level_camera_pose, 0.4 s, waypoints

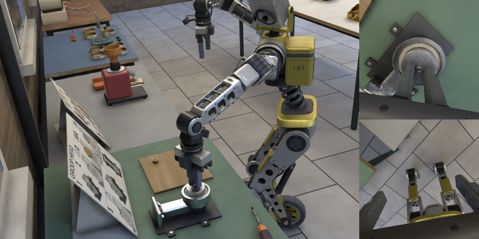R 59 579 1765, 0 100 0, 28 0 96, 110. L -24 758 1034, 0 100 0, 72 0 -69, 16. Base. Camera 1709, -4 46 89, 100 10 0
R515645691500600500528500596110 L494689509500600500572500431016 B500500500

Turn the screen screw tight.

L494690508500600500599500514016
